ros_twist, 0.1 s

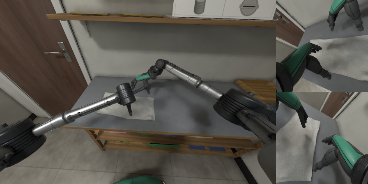R 610 -107 870, -7 4 -100, 51 86 0, 96, tips 15 -13 123, 21 102 125, 4 107 125, -12 107 122, -28 104 102. L 487 -3 866, 2 -8 -100, -93 -36 1, 96, tips 15 13 123, 21 -106 124, 4 -107 125, -13 -107 122, -28 -104 102. Base. Head -9 34. Camera 151 -12 1282, 72 -13 -68, -15 -99 2

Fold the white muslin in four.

right_twist: {linear: {x: 0.000, y: 0.000, z: 0.000}, angular: {x: 0.00, y: 0.00, z: 0.00}}
right_gripper: {position: 0.096}
right_thumb: {thumb_x: 0.000, thumb_y: 0.000, thumb_z: 0.000}
right_index: {index_x: 0.000, index_y: 0.000, index_z: 0.000}
right_middle: {middle_x: 0.000, middle_y: 0.000, middle_z: 0.000}
right_ring: {ring_x: 0.000, ring_y: 0.000, ring_z: 0.000}
right_little: {little_x: 0.000, little_y: 0.000, little_z: 0.000}
left_twist: {linear: {x: 0.000, y: 0.000, z: 0.000}, angular: {x: 0.00, y: 0.00, z: 0.00}}
left_gripper: {position: 0.096}
left_thumb: {thumb_x: 0.000, thumb_y: 0.000, thumb_z: 0.000}
left_index: {index_x: 0.000, index_y: 0.000, index_z: 0.000}
left_middle: {middle_x: 0.000, middle_y: 0.000, middle_z: 0.000}
left_ring: {ring_x: 0.000, ring_y: 0.000, ring_z: 0.000}
left_little: {little_x: 0.000, little_y: 0.000, little_z: 0.000}
cmd_vel: {linear: {x: -0.050, y: -0.225}, angular: {z: 0.55}}
head: {pan: 0.00, tilt: 0.00}
